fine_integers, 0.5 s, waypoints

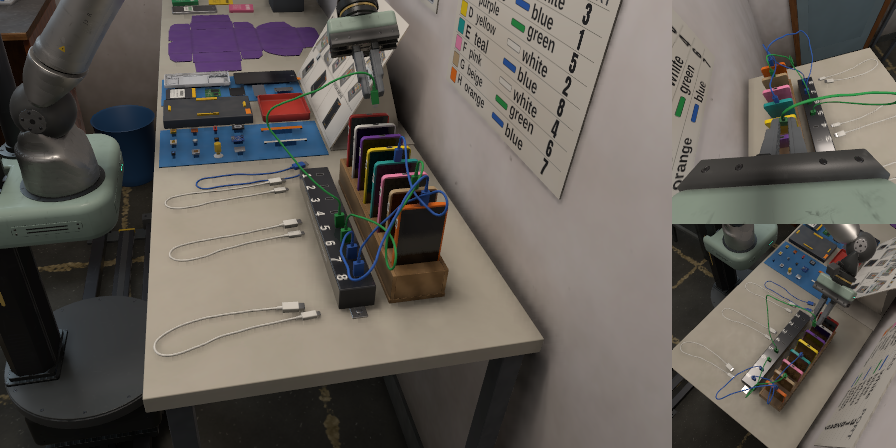R 608 -286 240, 3 -74 -67, -99 9 -13, 11. Base. Camera 335 -1148 621, 20 78 -59, 97 -22 4
60786,-28602,24004,16196,-18781,8618,1104,0,0,0

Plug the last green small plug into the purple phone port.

62920,-28498,19556,17430,-17553,7297,0,0,-24,0
